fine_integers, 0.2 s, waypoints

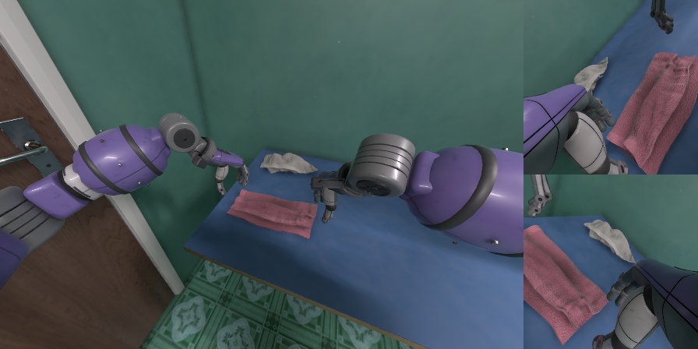R 545 -51 874, 1 0 -100, 98 21 1, 53, tips 15 13 124, 21 80 126, 4 81 125, -13 81 122. L 579 206 863, 0 0 -100, -81 58 0, 53, tips 15 -13 124, 21 -81 126, 4 -81 126, -12 -81 122. Base. Head 14 36. Camera 203 21 1201, 79 20 -58, 25 -97 0
54505,-5055,87386,19689,24432,145,5259,1535,1300,12395,2069,8049,12571,369,8069,12542,-1270,8106,12199,57886,20602,86345,-14375,27878,19,5285,1457,-1281,12432,2071,-8071,12593,407,-8063,12562,-1247,-8113,12170,0,0,0,2503,6208

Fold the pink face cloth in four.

54341,-5738,87741,19626,24556,48,5227,1549,1277,12396,2069,8040,12570,369,8003,12583,-1267,8126,12201,58050,20942,86761,-14052,28049,32,5330,1451,-1259,12454,2075,-8091,12594,406,-8009,12561,-1244,-8133,12172,-2,21,0,2533,6197
